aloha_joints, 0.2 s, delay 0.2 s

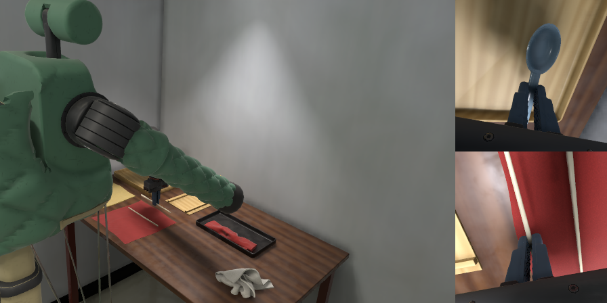R joints 55 10 -89 94 54 -87 -5, 593 200 55, 0 -1 -100, -100 0 0, 5. L joints 23 41 -25 93 42 -86 -69, 792 439 90, 21 -1 -98, 98 1 21, 9. Torso joints 856. Base. Camera -443 -1088 957, 71 60 -35, 67 -74 9
[0.403, 0.722, -0.432, 1.630, 0.733, -1.507, -1.199, 0.08, 0.956, 0.168, -1.560, 1.641, 0.950, -1.525, -0.088, 0.05, 0.856, 0.000, 0.000, 0.000]

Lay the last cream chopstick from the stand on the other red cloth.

[0.403, 0.722, -0.432, 1.629, 0.733, -1.507, -1.199, 0.06, 0.918, 0.164, -1.589, 1.663, 0.908, -1.515, -0.056, 0.05, 0.856, 0.000, 0.000, 0.000]
